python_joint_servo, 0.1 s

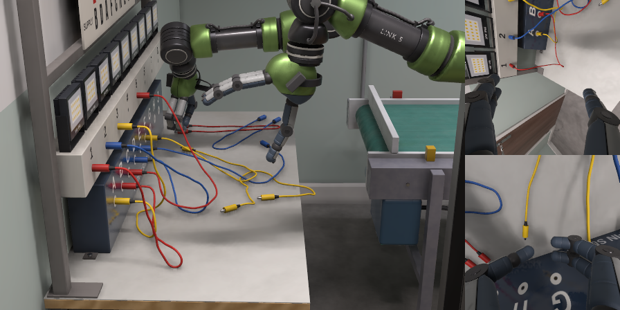R joints -3 16 70 -37 -93 -69, 562 -259 73, 11 2 -99, 27 96 5, 23, tips 0 -20 130, 12 20 131, -12 19 131. L joints 6 -26 140 0 -109 0, 389 252 261, 71 7 -70, -70 -7 -71, 126, tips 0 75 145, 12 -74 147, -12 -74 147. Torso joints 733. Base. Camera 336 1356 645, 6 -93 -37, -100 -6 -2
right.servo_j([-0.052, 0.276, 1.214, -0.641, -1.628, -1.203])
right.gripper.move(0.023)
right.move_thumb(0.000, -0.020, 0.130)
right.move_index(0.012, 0.020, 0.131)
right.move_middle(-0.012, 0.019, 0.131)
left.servo_j([0.099, -0.446, 2.446, -0.001, -1.902, 0.001])
left.gripper.move(0.126)
left.move_thumb(0.000, 0.075, 0.145)
left.move_index(0.012, -0.074, 0.147)
left.move_middle(-0.012, -0.074, 0.147)
torso.move(0.733)
base.move(0.000, 0.000, 0.000)

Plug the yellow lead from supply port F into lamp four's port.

right.servo_j([0.006, 0.305, 1.096, -0.620, -1.655, -1.054])
right.move_thumb(0.000, -0.021, 0.130)
right.move_index(0.012, 0.020, 0.130)
left.servo_j([0.099, -0.445, 2.445, -0.001, -1.904, 0.000])
